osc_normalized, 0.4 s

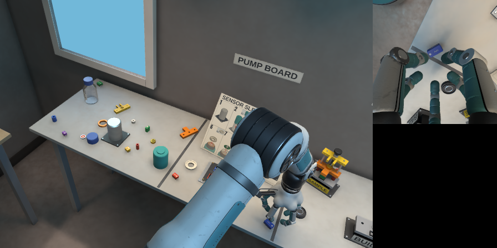R 541 -321 844, 0 0 -100, 80 -60 0, 46, tips 0 -31 146, 29 -10 146, 18 25 146, -18 25 147, -29 -10 146. Base. Camera -106 -79 1754, 74 11 -67, 21 -98 6

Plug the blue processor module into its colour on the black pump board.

[-0.022, 0.056, -0.251, 0.001, 0.002, -0.127, 0.41, 0.000, 0.000, 0.000, 0.000, 0.000, 0.000, 0.000, 0.000, 0.000, 0.000, 0.000, 0.000, 0.000, 0.000, 0.000, 0.000, 0.000, 0.000]
